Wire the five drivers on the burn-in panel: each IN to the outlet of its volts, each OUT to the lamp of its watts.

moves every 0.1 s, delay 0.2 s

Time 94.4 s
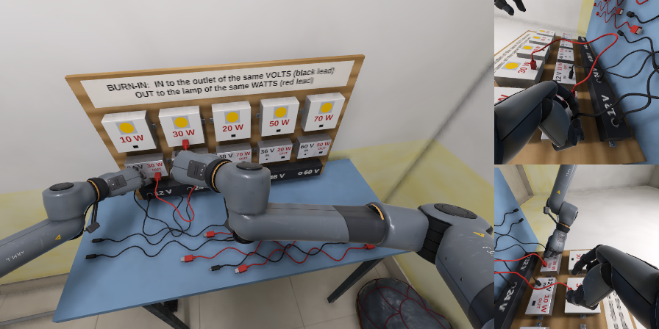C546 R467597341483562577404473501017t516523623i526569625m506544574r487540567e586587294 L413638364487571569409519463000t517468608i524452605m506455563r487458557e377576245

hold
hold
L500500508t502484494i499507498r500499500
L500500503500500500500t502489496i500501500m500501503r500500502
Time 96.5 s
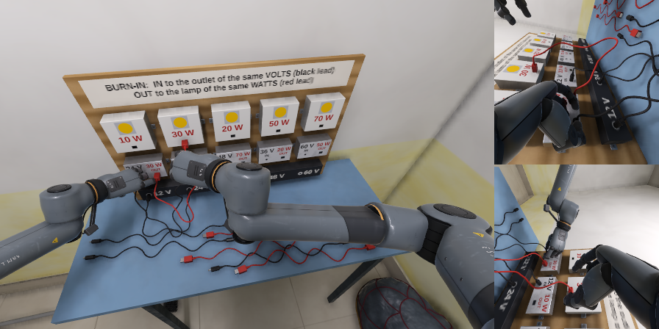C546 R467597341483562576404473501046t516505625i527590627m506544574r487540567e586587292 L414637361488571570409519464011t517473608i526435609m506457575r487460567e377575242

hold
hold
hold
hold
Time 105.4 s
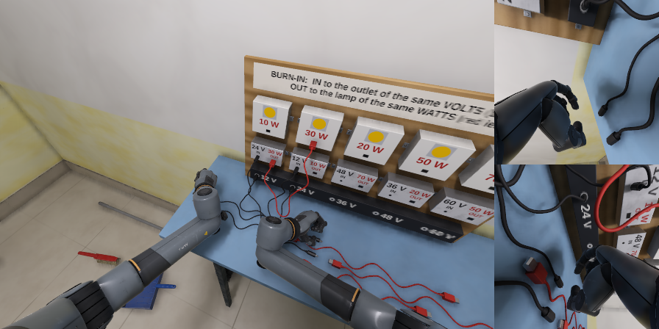C546 R560669334566571475553481583012t518527607i526566609m506544575r487540567e573619259 L457665382439571535470519407012t517474608i526434609m506457575r487460567e430615270

hold
hold
L499500498500500500500
R500501500 L499502499
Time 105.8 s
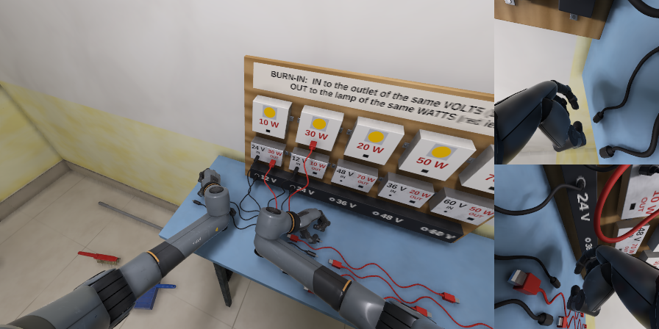C546 R561668334564571469560481578012t518527607i526566609m506544575r487540567e570619260 L458668384436571531475520405012t517474608i526434609m506457575r487460567e435615273

R501512502501500501500 L501513501
R500522502 L501524503499501500500
R500524501 L501525502
R500520501 L500519500
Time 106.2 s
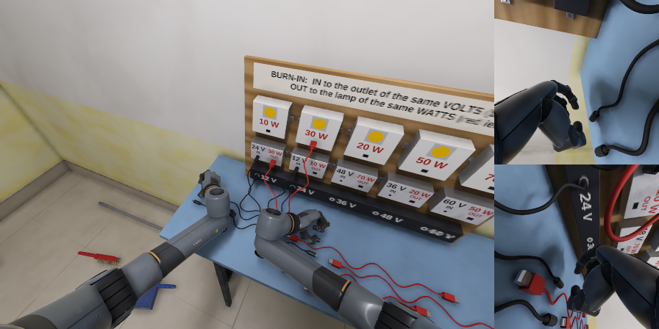C546 R561673334563571469560481578012t518527607i526566609m506544575r487540567e569619261 L458673384436571531475519405012t517474608i526434609m506457575r487460567e437614274

R500512501 L500512499
R500505501 L500509499
R500503500
R501504500 L500503500
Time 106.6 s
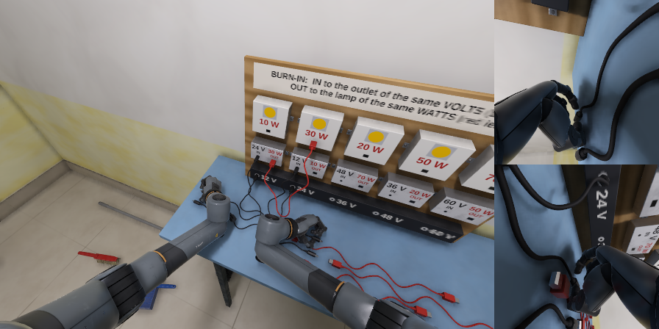C546 R561679335563571469560480578012t517527607i526566609m506544575r487540567e566619262 L458679384436571531475519405012t517474607i526434609m506457575r487460567e440614276

R501504500
Rt501499501
R501503500 Lt502500501
hold
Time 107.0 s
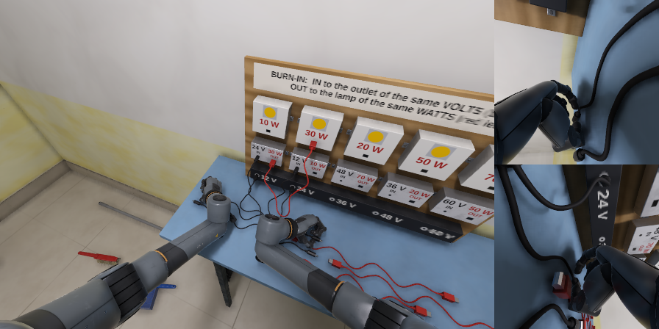C546 R561679335563572469560481578012t516527607i526566609m506544575r487540567e566619262 L458679384437571531475519405012t516473607i526434609m506457575r487460567e440614276

Rt502499501
Lt503500501
Rt503499501
L499501501
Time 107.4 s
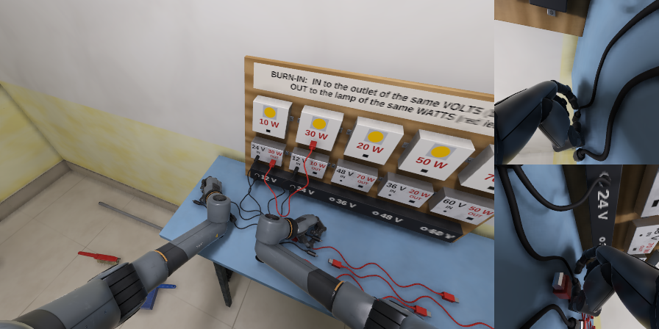C546 R561679336563572469560481578012t516527608i526566609m506544575r487540567e566619262 L458679384437571531475519405012t516473607i526434609m506457575r487460567e440614276

L498501502t503501501
Rt503499501 L498503502
Rt504499501 L498504502t503500500
hold
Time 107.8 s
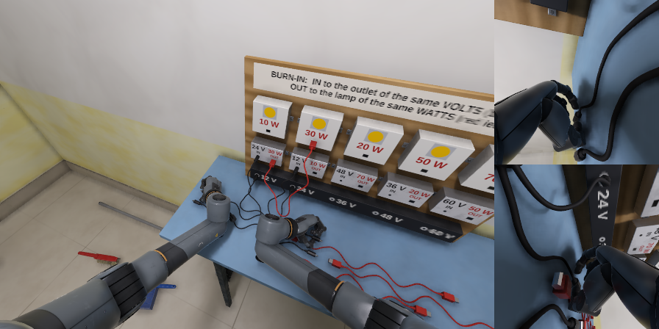C546 R561679336563572470560481578012t516527608i526566609m506544575r487540567e566619262 L458679385437571531475519405012t517474608i526434609m506457575r487460567e440614277

hold
hold
Rt503498500
Rt502502500i500497500 Lt501498501i500502501
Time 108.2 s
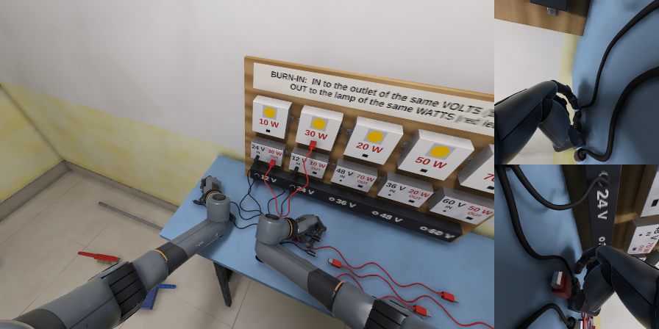C546 R561679336563572470560481578012t517527608i526566609m506544575r487540567e566619262 L458679385437571531475519405012t517474607i526434609m506457575r487460567e440614277

Rt501504500i500495500 Lt500495500i499505500
hold
Rt501504500i500495500 L499504501i500505500
Ri499495500 Li499505500
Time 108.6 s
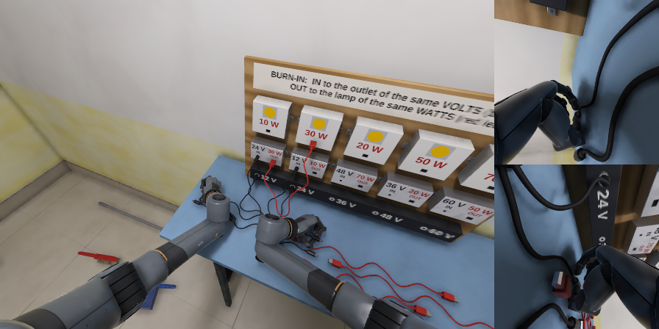C546 R561679335563572469560481578008t516528608i525562609m506544575r487540567e566619262 L458679385437571531475519405007t517470607i525437609m506457575r487460567e440614277

hold
Rt501503500i499495500 Lt500498500i499505500
Rt501503500i500495500 Lt500497500i499505500
Rt501504500i500495500
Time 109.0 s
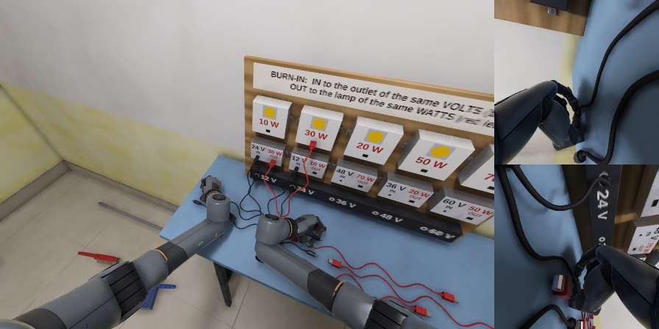C546 R561679336563572470560480578004t516530608i525558609m506544575r487540567e566619262 L458679385437571532475520405003t517468607i525440609m506457575r487460567e440613277

Rt501502499i500498499m500500499 Lt501500499i500502499
Rt502506497i500495497m500500497r500500498 Lt501497498i500504497m500500498r500499498
Rt502509496i499492496r500500497 Lt501494497i499507496m500500497r500500497
Rm500500497r500500497 Lm500500497
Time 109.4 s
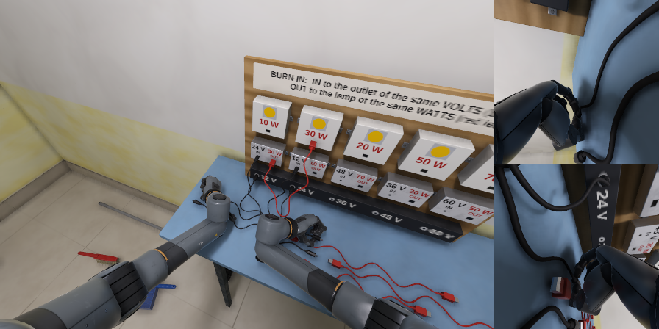C546 R561679336563572470560480578003t516531608i525557609m506544574r487540566e566619262 L458679385437571532475520405002t517468607i525441608m506456574r487460566e440613277

R500502499m500500497r500500497 L499502499t501494498m500500497r500500497
R500500499m500500497r500500497e504498501 L499500499i499507497m500500497r500500497
R501495499m500500497r500500497 L498495500m500500497r500500497
R501488499i499491495m500500497r500500497 L499488500t501494498i499508497m500500497r500500497
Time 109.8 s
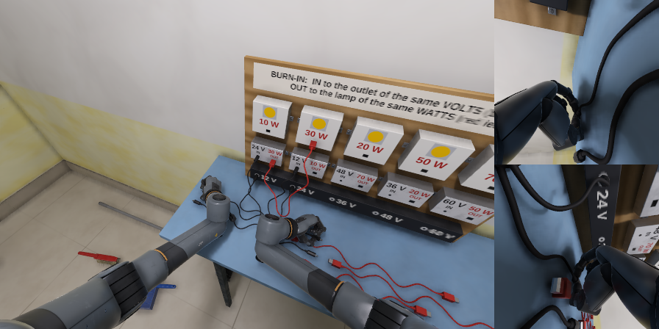C546 R561679335563572470560480578001t516533607i525556609m506544570r487540562e567619262 L458679385437571531475519405001t517466607i525442608m506456570r487460562e440614276

R500479499t502506498i500493496m500500497r500500497 L500479500t501496499i500505498m500500497
R500475499t502504499i500495497m500500497 L500475499t501498500i500503499m500500497r500499498
R500483500m500500497r500501499 L499483500i500503498
R500494500m500500499 L500494500m500499499r500499499
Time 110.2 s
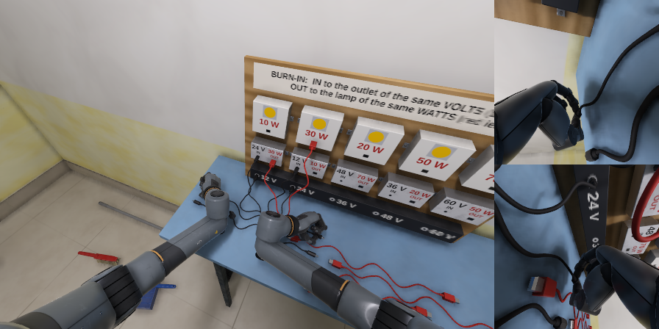C546 R561671335563572470560480578001t516532607i525556610m506544566r487540559e570618261 L457671385437571531475519405001t517467607i525442609m506456567r487459559e436614274

Rr500502500 Lr500499500
hold
R499499498 L500500497500501500500
R494493486 L497495484500506500500
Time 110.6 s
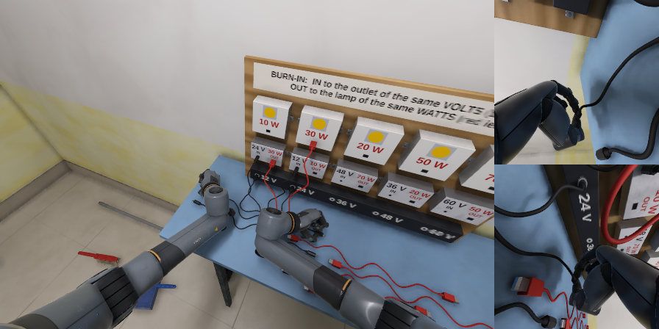C546 R561670335563571469560481578002t517532608i525556610m506544565r487542558e570618261 L457670385437571531475519405002t517467608i525442609m506455565r487458558e436614274

R488485474e498509477 L495490468500512500500e461507468
R484475466500499500500t501504498e492512466 L500483456500514500500i500504498e456505461
R484466465t501505498i500494497r500500499e485512461 L510479451500515500500t501496498r500500499
R492460470500499499500t501506498m500500499e484510462 L520477452500515500500t501495498i500505497m500500499r500499499
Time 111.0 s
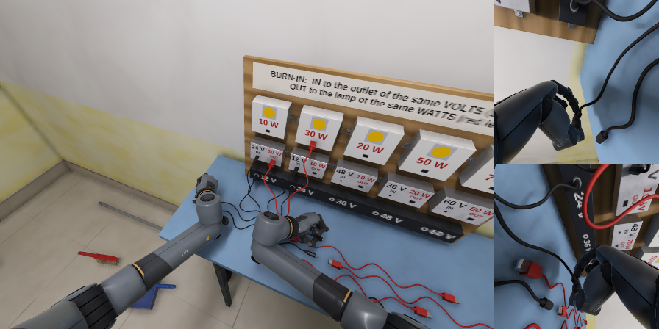C546 R556664326563572470559481578002t517532608i525556610m506544565r487542558e569621252 L457666373442571540461519410002t517467608i525442609m506455566r487458559e423617262

R502460477499497499500t501507498i499493496e491507466 L528477456500514500500t501494498i500506497m500500498r500499498
R517467485499490499500t501508497i499492495r500500499e510502468 L535478461499514500500t501494498
R529476493499484500500t502508497i499491495m500501499e524498464 L539479465499515500500t501493497i500507496
R537489500500481500500e526495461 L542479468500515500500
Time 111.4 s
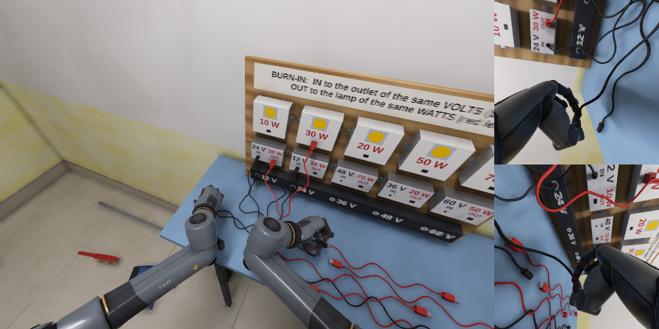C546 R557648316565572475553481583001t516533607i525556610m506544564r487542557e568624237 L469656355452571551443519420001t517467607i525442609m506455564r486457557e413616250

R539500505500480499500e530491463 L544480469500514500500t501493497i499508496
R537508508500480499500 L545481473499514500500
R534513510500480500500 L547483477499515500500t501494498
R532515511500480500500 L549484481499515500500t502493497
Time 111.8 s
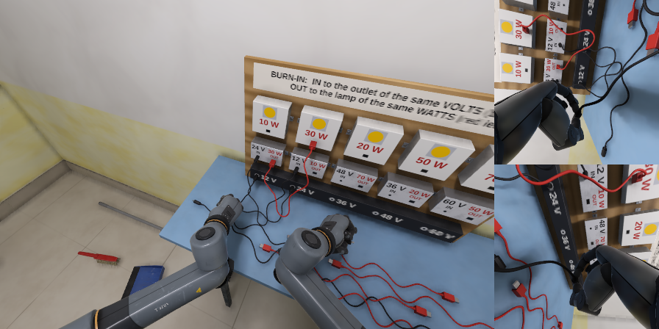C546 R573646318569572493528482594002t516533607i525556610m506545564r486542557e581621223 L487647342464572560427519434001t517466607i525442609m506455564r486457557e412616249

R530515511500480501500 L550485483499514500500t502495499i500506497
R528514510501480501500 L552485485499514500500t502495498i500507496e518503520
R526514510501480501500 L553487488500515499500t501497499i500505497e520501524
R524514511500480501500 L553489493499515499500m500500501r500500501
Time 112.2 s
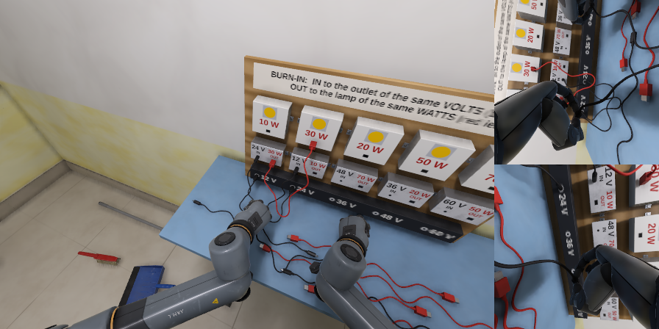C546 R586652323568572514500482598002t516533607i525556610m506545564r486542557e597611215 L509641334478572566414518451001t517467607i525443609m506455564r486457557e419618255

R522513512500480501500 L554491496499515499500t501496499
R521512512500480501500 L554493500499515499500t501495498i499506496
R520511512500480501500 L553494504499515500500t501494498m500500499r500500499
R518509513500480501500 L554495509499515500500t501493498i499507496
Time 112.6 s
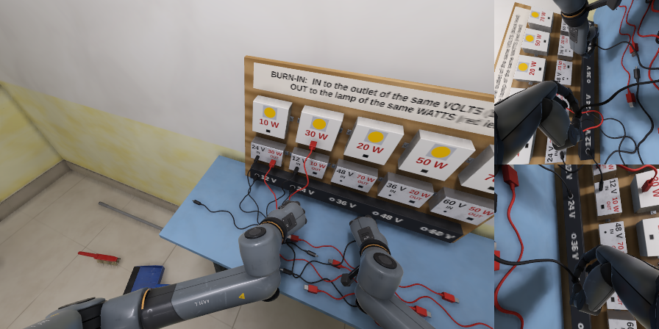C546 R595658329561572533471482594002t516533607i525556610m506545564r486542557e609600213 L533637332493573568406518471001t517467607i525443609m506455564r486457557e430618265

R516508513500480501500 L552497514500515499500t502493497i500508495
R514506513500480501500 L550500521500515499500
R513505511499481501500 L547502526499515499500
R511504510499481501500 L540502530499515499500
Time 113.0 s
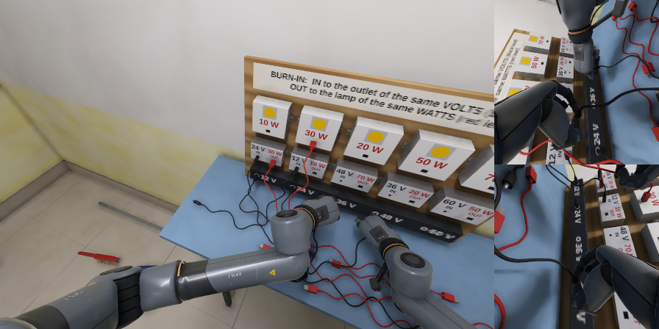C546 R601661335548573549445481581002t516533607i525556610m506545564r486542557e613594214 L556636338507573568402517492001t517467607i525443609m506455563r486457556e445612279

R509502508499480501500 L532502531499515499500
R506501505500480501500 L522501528499515499500
R504500504500482501500 L513499525499514498500
R501499502500489501500 L504499516499508498500
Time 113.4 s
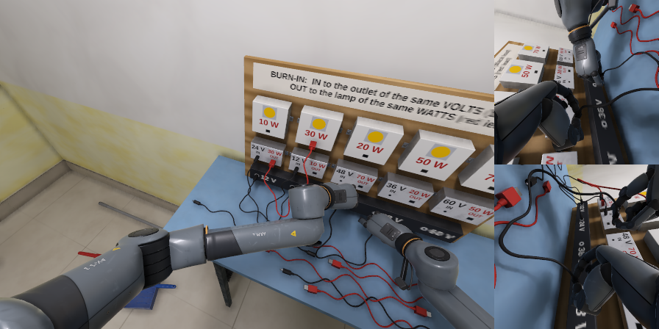C546 R605662339531573560424482562002t516533607i525556610m506545564r486542557e611598214 L572637350522574564403517514001t517467607i525443609m506455563r486457556e455599293

R500499501500496500500t502507497i499492495
Rt502504499i499494497 Lt502494498i500507496
Ri500495497 Lt501497499i499505497
Rm500499501r500500501 Lm500500501r500500501
